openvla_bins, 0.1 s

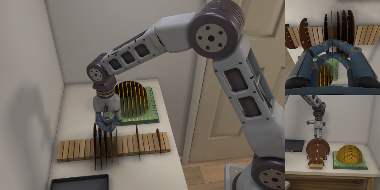R -123 111 998, 0 77 64, -99 8 -9, 0, tips 18 -6 146, 18 6 146, -18 6 146, -18 -7 146. Base. Camera 854, 0 -77 -64

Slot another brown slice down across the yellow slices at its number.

128 119 122 128 129 129 0 128 128 128 128 128 128 128 128 128 128 128 128 128 128 128
